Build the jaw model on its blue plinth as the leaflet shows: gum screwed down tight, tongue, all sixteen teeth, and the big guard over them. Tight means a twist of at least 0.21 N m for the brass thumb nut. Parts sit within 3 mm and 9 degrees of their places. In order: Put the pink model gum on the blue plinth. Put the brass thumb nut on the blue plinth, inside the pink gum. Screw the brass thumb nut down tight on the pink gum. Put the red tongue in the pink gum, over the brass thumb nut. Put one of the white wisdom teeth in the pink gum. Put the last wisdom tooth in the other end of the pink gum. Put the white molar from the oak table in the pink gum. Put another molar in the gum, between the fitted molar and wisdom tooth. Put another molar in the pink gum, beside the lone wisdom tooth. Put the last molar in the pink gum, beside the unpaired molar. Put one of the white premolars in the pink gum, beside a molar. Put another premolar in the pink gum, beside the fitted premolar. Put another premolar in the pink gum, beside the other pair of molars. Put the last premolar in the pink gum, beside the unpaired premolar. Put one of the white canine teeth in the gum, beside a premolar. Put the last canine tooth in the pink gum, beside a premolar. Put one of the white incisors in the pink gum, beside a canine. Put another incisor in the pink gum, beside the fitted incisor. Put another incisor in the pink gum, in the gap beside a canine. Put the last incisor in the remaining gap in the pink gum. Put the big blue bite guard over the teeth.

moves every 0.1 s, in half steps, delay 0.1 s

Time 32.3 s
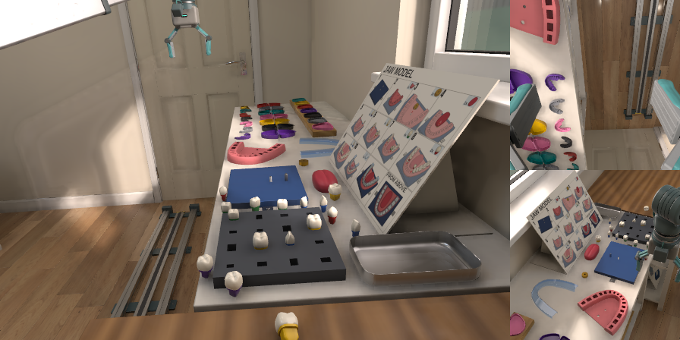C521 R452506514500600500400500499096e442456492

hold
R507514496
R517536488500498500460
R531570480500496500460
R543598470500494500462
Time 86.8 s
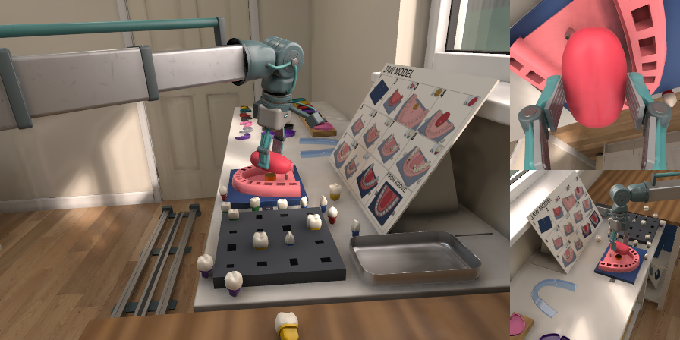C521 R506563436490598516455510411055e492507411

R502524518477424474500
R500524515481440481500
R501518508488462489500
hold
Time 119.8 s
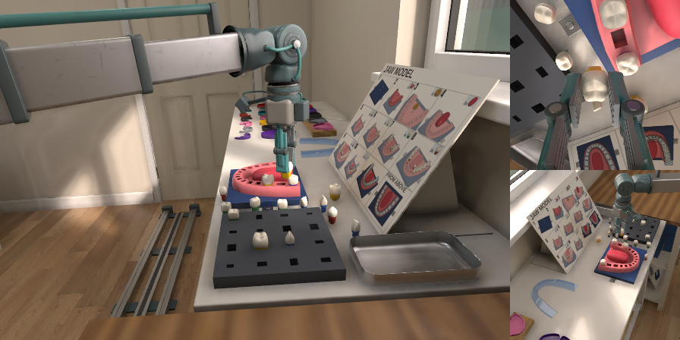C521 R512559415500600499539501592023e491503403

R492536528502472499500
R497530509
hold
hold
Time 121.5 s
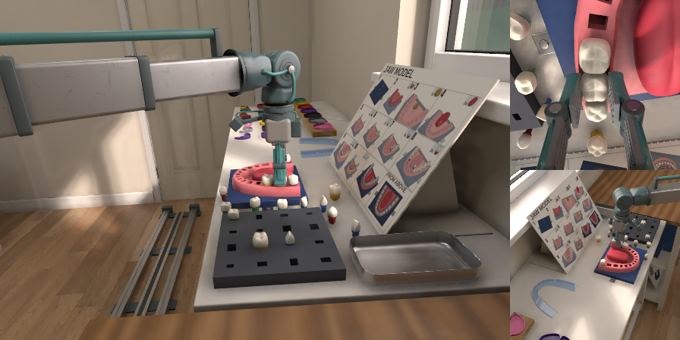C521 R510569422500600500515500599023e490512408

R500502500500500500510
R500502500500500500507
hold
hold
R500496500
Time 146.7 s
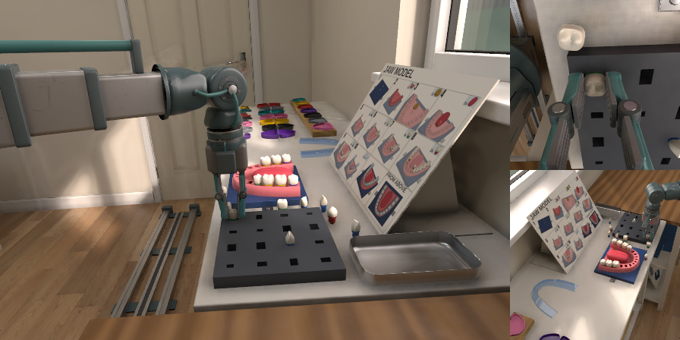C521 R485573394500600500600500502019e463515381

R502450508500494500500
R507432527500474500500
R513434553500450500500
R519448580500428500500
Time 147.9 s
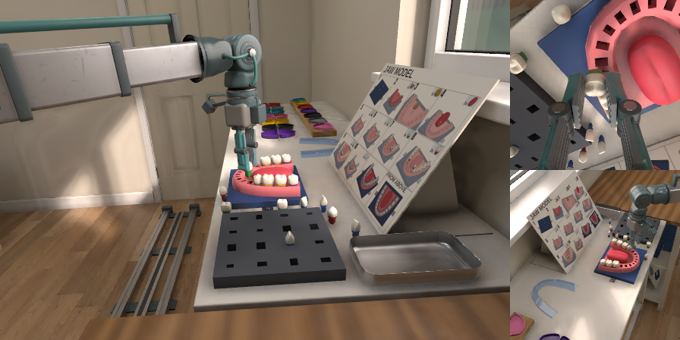C521 R493562426501600499549500587019e473505410

hold
R500504500
hold
hold
hold
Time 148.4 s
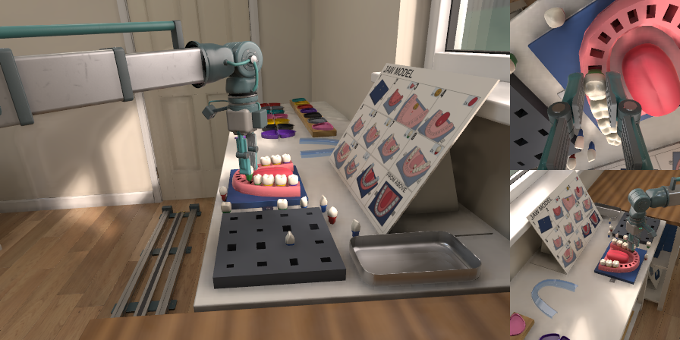C521 R493564427501600500546500589019e473507412

R500502500
R502506499
R502510499
R502514499
R500514500
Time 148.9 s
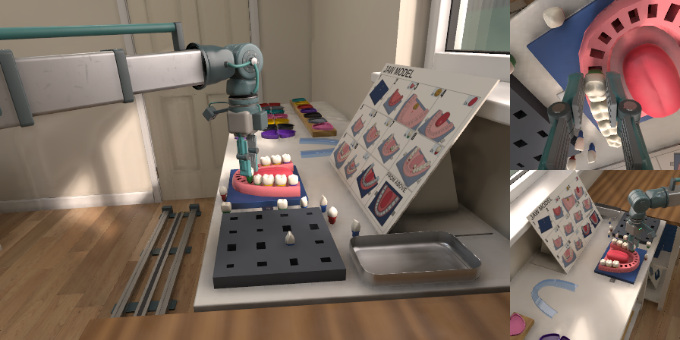C521 R493565427501600500546500589019e473508412

R500516500
R500514500
R500514500
R500512500
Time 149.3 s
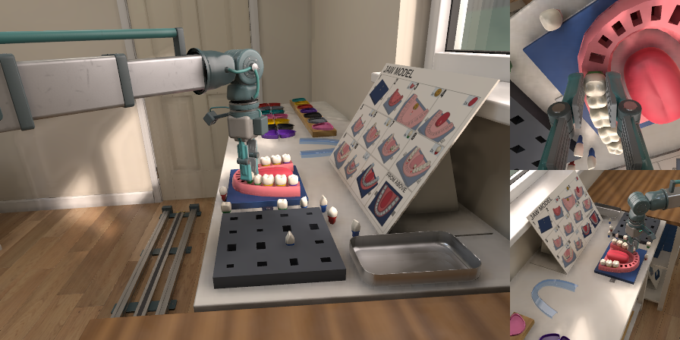C521 R493568427501600500546500589019e473510412

hold
hold
hold
R500502500500500500510
R500502500500500500507
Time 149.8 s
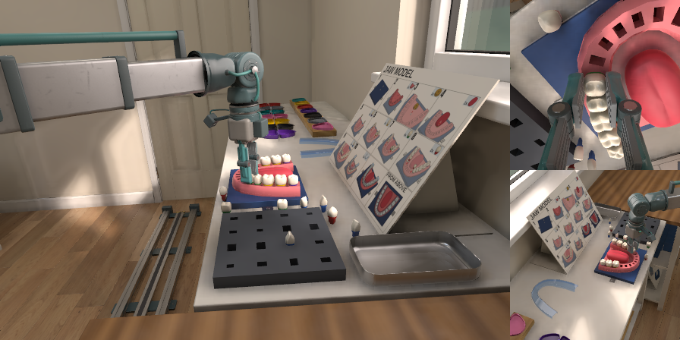C521 R493569427501600500546500589019e473512412

hold
hold
R500488500
R500470500
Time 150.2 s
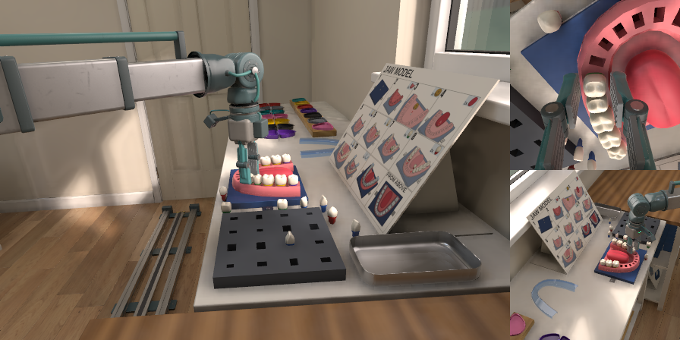C521 R493569427501600500546500589027e473512412

R495460491502516499504
R486464475502542499500
R476476457500568500500
R470484446500584500500
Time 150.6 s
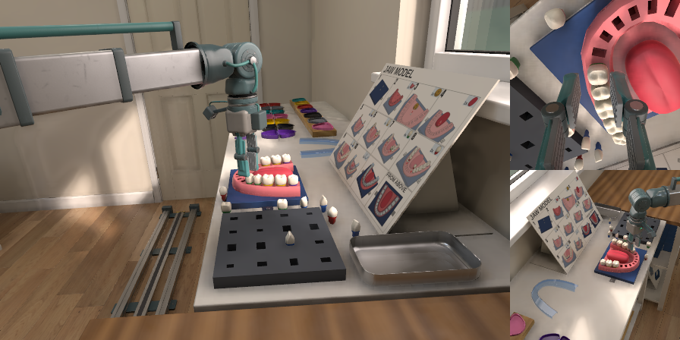C521 R492564426501600500554499584030e472507410

R467492441500594500500
R466500439501598502500
R466508439501600502500
R466516439501600502500
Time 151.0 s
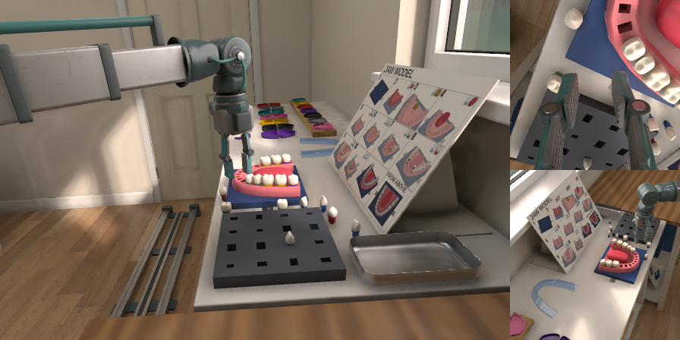C521 R488562417501600500585499552031e466506401

R470524446500590500500
R476534459500570500500
R486532475500546500500
R494522487
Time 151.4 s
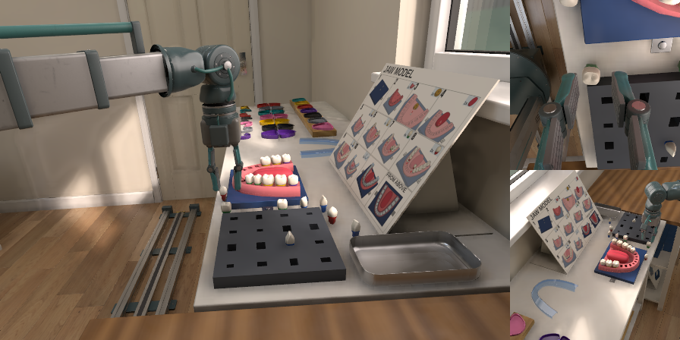C521 R482565407500600500600500498031e461509392

hold
hold
hold
R500512500
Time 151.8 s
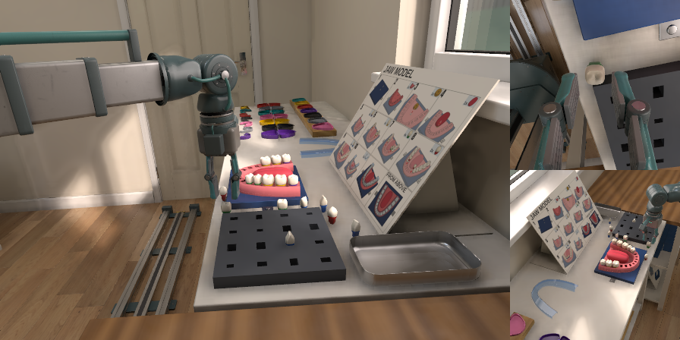C521 R481568405500600500599500483031e460511390

R498524501
R498534501497498499500
R500534500
R500524500
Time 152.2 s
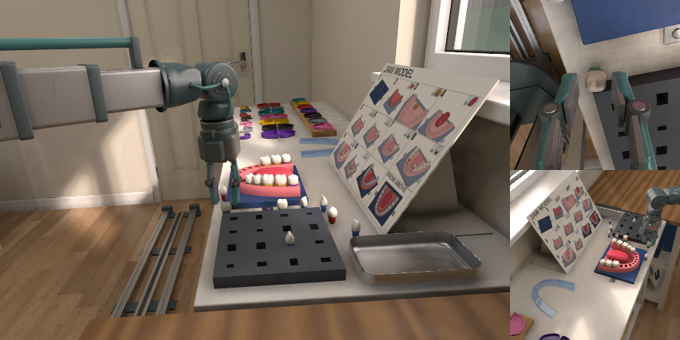C521 R481572405500600500599500484031e460514391

hold
hold
hold
R500500500502500499469
hold
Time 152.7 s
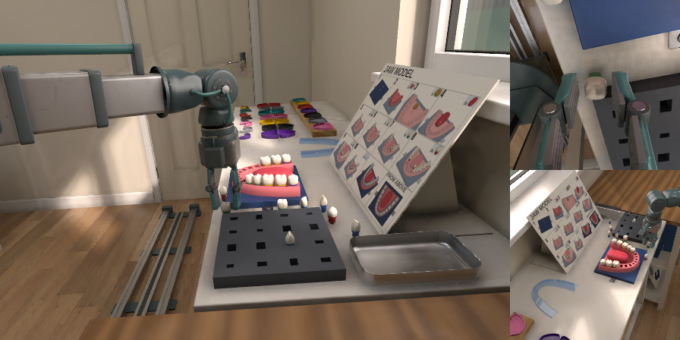C521 R481575405501600499599499484031e460516391

hold
hold
hold
hold
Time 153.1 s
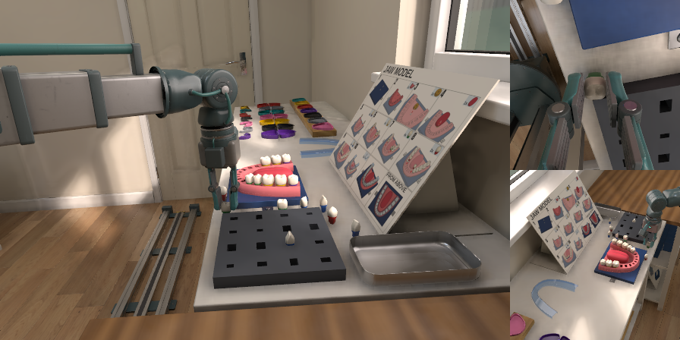C521 R481574405501600500599499484020e460516391

hold
hold
R502476506498494501500
R504452513498484501500
R511436534501458502500
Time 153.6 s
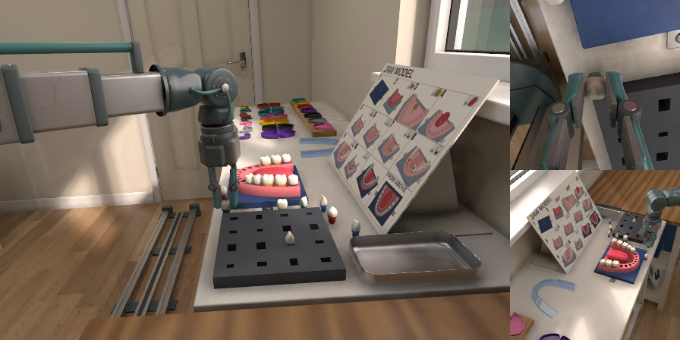C521 R481573405501600500599499486019e460516391

R515436554501434502500
R522448569501416502500
R524460574500408500500
R524472576500406500500
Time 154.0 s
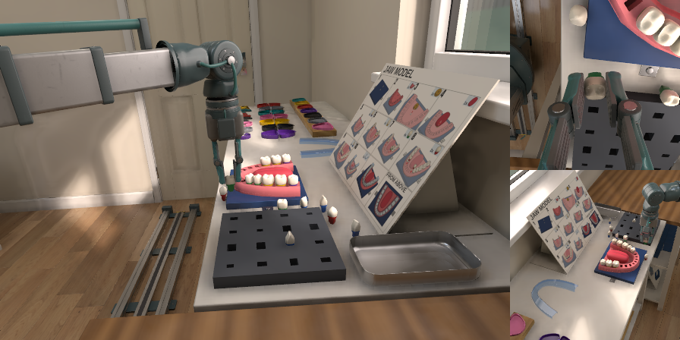C521 R483563413500600500598500518019e463507398

R522482577500406500500
R522488577501406502500
R524492574503406501500
R526496574503406501500
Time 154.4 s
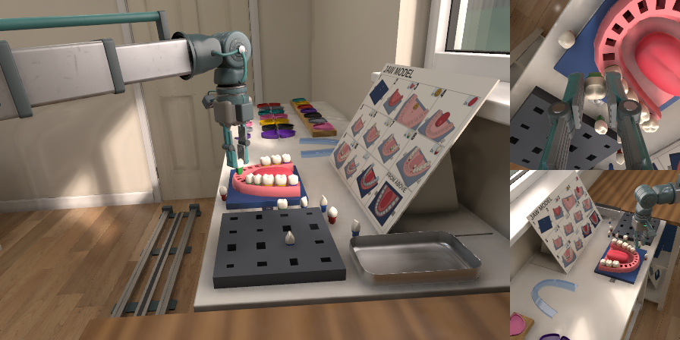C521 R487559428500600500568500573019e468503411

R524500574502406499500
R524504574502406499500
R526506574502406499500
R525512572502408499500
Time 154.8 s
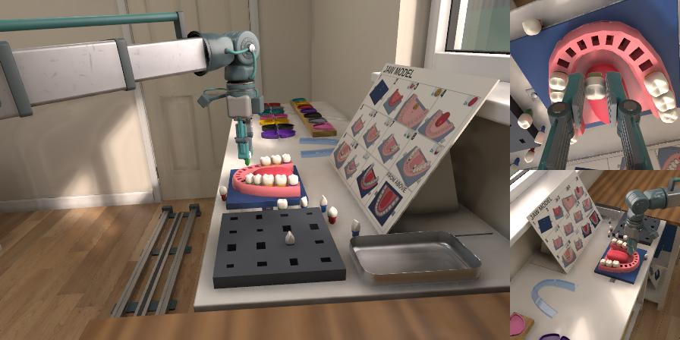C521 R492559441500600500519500598019e473503422

R524518568500412500500
R519524553500432500500
R513528536500454500500
R506520519502476499500
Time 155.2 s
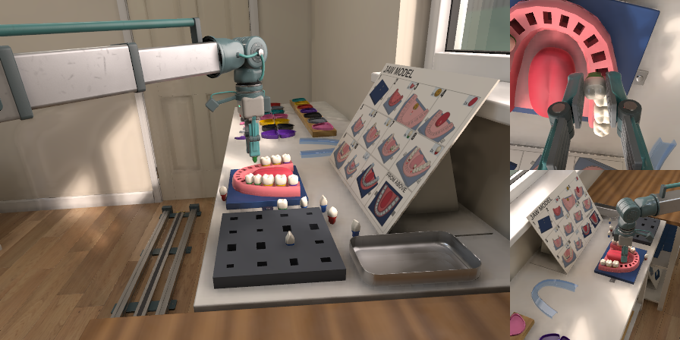C521 R496562452499600500471500596019e478505433

hold
R501502502
hold
hold
R500502500
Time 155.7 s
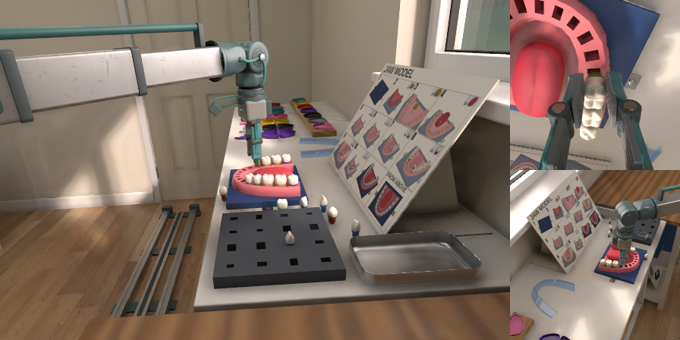C521 R496564453499600501465499593019e478507435

R501508497
R501512497499500498500
R502514499
R500514500
R500514500
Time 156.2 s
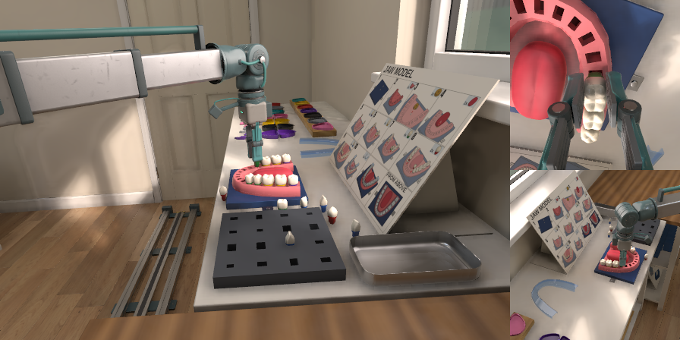C521 R496566453500600501465499594019e478509435

R500514500
R500514500
R500514500
hold
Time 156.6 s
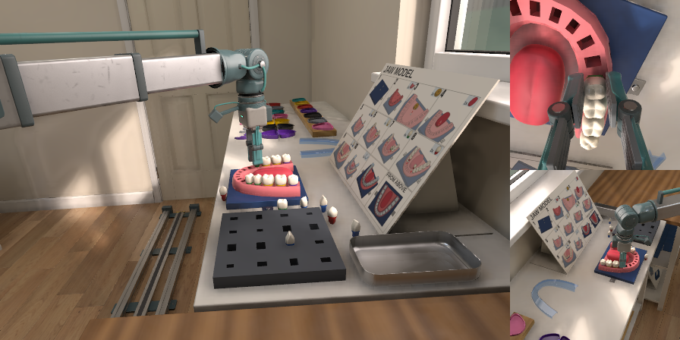C521 R496568453500600501465499594019e478511435

hold
R500502500498500501510
R500502500498500501507
hold
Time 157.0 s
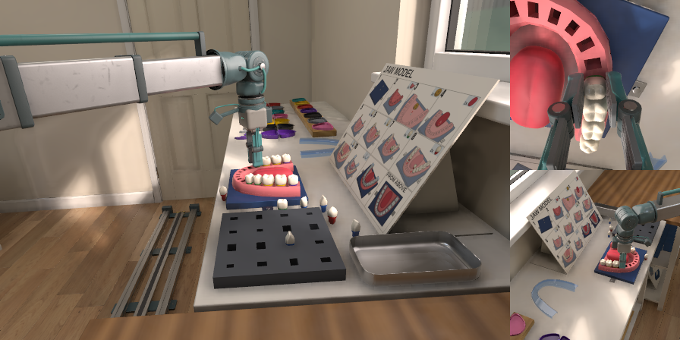C521 R496569453500600501465500594019e478512435

hold
hold
R500488500
R499470498500498500500
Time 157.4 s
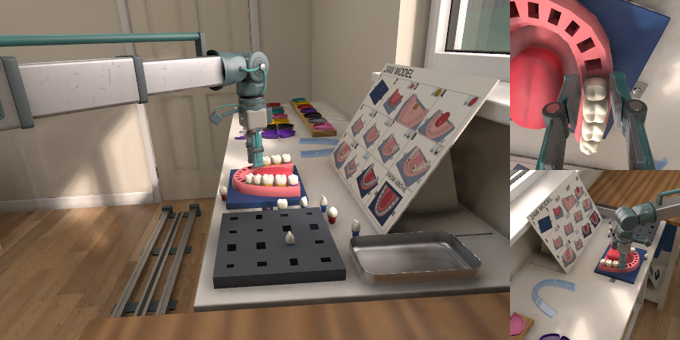C521 R496569453500600500465500594027e478512435

R505460482500488500500
R513464454500472500504
R522476417500450500500
R530486383500430500500
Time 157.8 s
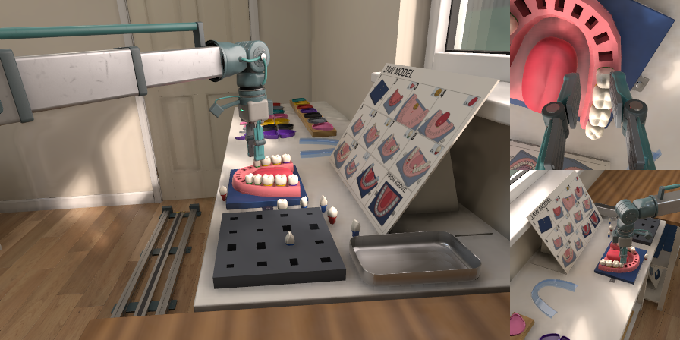C521 R498563448500600500455500589030e479507433

R535492361500418500500
R540498349500410500500
R540506351500410500500
R538516356497412499500
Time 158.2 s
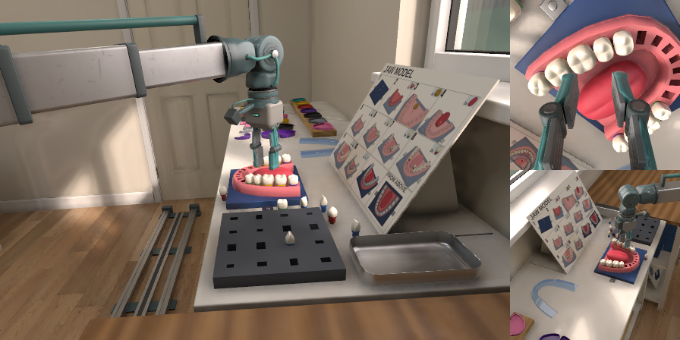C521 R503562428500600501423499564031e483506413

R531524381497428499500
R523532413497446499500
R513528450500468500500
hold
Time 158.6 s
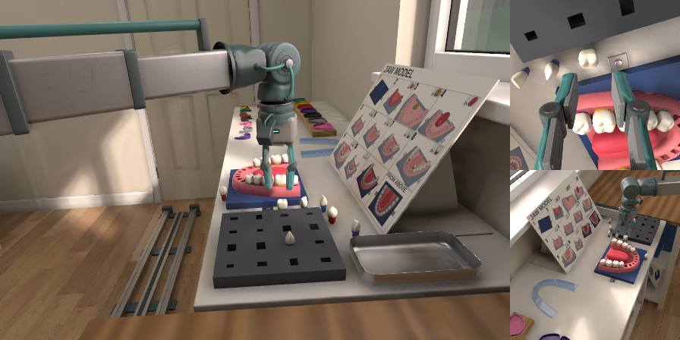C521 R509566405500600500402500521031e487509394

hold
hold
hold
R500512500497496499500
R500524500497494499500
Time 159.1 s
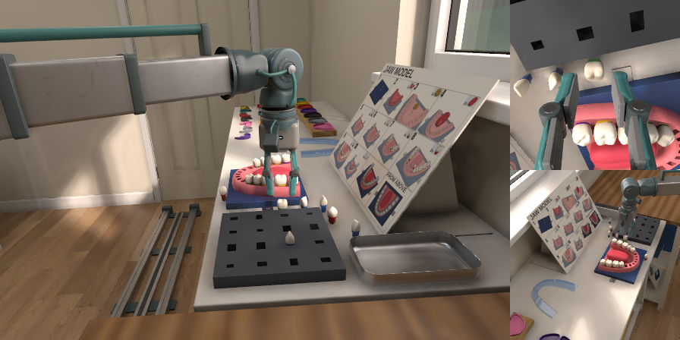C521 R509568404500600500401500517031e488511391

R501534502
R503534501
R500524500
R500512500
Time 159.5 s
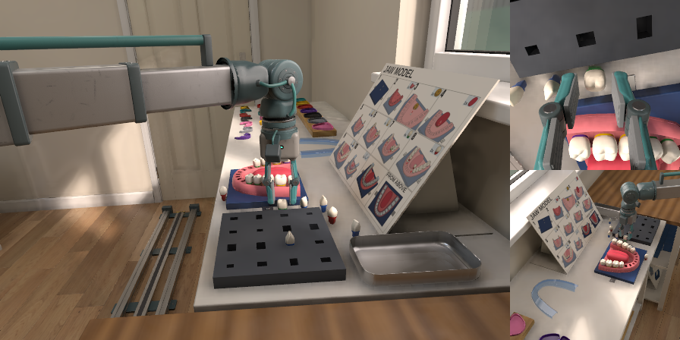C521 R510572404500600499401501515031e488515392

hold
hold
R500500500500500500469
hold
hold
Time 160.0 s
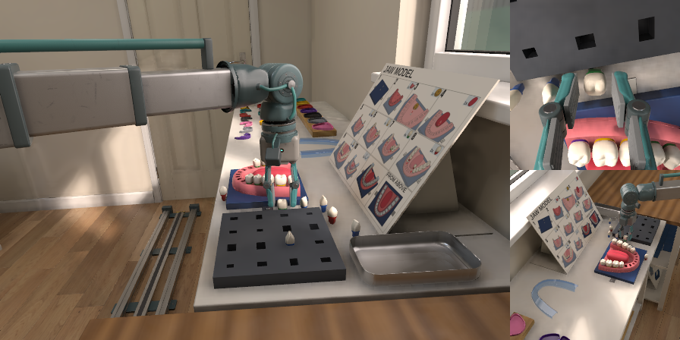C521 R510574404500600499401501515030e488516392

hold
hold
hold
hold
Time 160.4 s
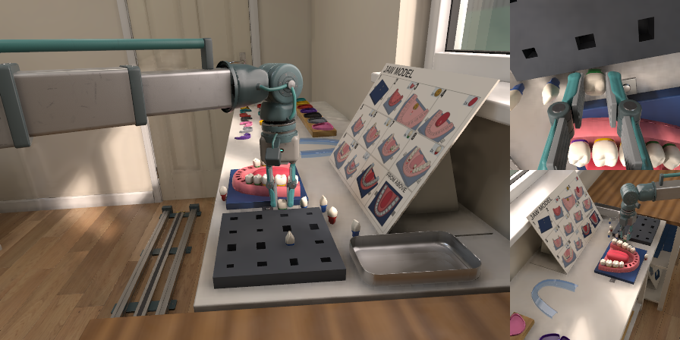C521 R509574404500600499401501515019e488516392

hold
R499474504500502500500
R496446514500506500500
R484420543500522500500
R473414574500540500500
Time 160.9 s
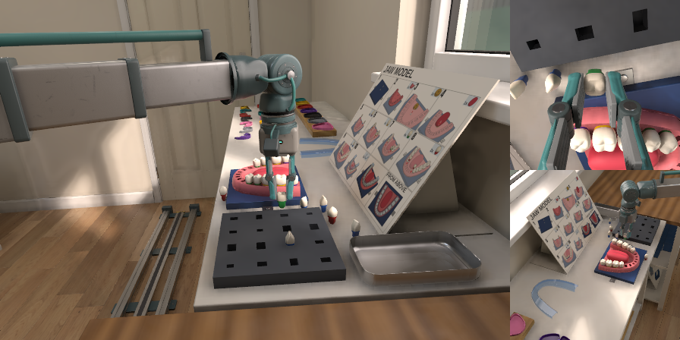C521 R509568405500600499401501517020e487513393

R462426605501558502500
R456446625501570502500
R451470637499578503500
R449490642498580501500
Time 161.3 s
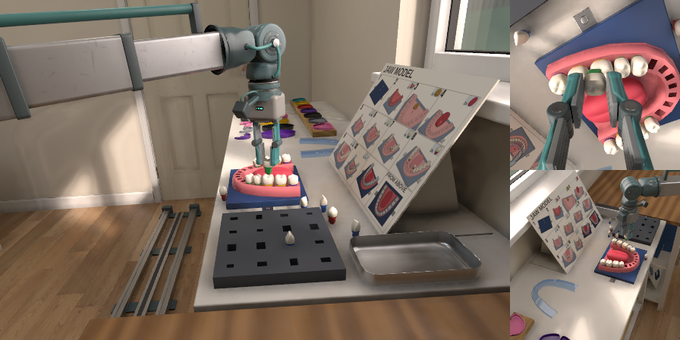C521 R503556423500600499413500549020e483502406

R450512638500578500500
R454530626500572500500
R467542593500554500500
R480544557500534500500
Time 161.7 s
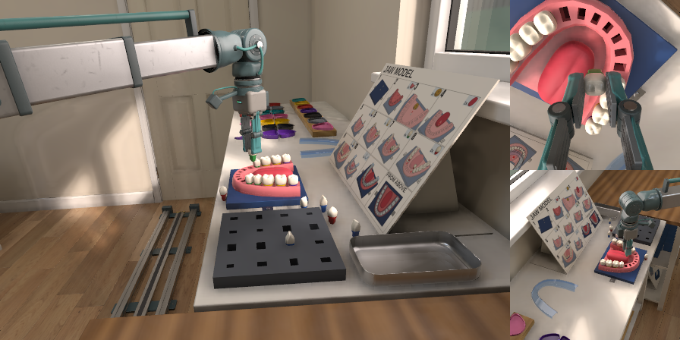C521 R494559446499600498443501582019e477502428

R491534526
hold
hold
hold
